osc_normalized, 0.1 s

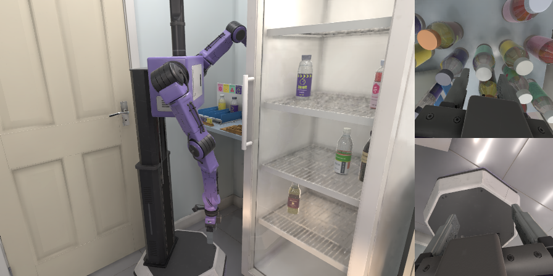R 199 -90 469, 0 0 -100, 0 -100 0, 94. L 448 548 1078, 0 0 -100, 50 -86 0, 50. Base. Camera 395 -1203 1341, -18 94 -30, 98 18 -2

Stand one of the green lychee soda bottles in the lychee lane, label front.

[0.000, 0.000, 0.000, 0.000, 0.000, 0.000, -1.00, -0.003, -0.001, -0.042, 0.000, 0.000, 0.000, -0.07, 0.000, 0.000, 0.000]
